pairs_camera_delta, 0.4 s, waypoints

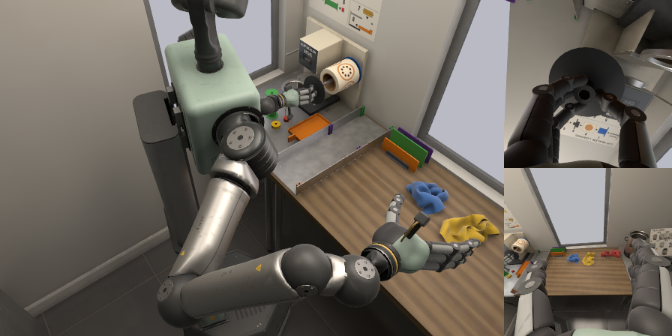R 332 107 747, 76 -27 59, 62 59 -52, 126, tips 0 -75 145, 23 74 147, 0 74 147, -23 74 147. L 250 -334 1749, 83 -34 44, -55 -40 73, 27, tips 0 18 144, 23 -10 144, 0 -27 148, -23 -7 143. Base. Camera 1317, -4 -66 -75

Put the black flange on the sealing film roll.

R: position x=+0 y=+0 z=+0 rotation rx=+0.0 ry=+0.1 rz=+0.0 | L: position x=+30 y=-20 z=+19 rotation rx=+3.8 ry=+6.2 rz=-2.1 grip=-15 thumb thumb_x=+0 thumb_y=-17 thumb_z=-7 index index_x=+0 index_y=+1 index_z=-1 middle middle_x=+0 middle_y=+29 middle_z=-11 ring ring_x=+0 ring_y=+0 ring_z=+0 | base forward=+0 left=+0 turn_left=+0.0
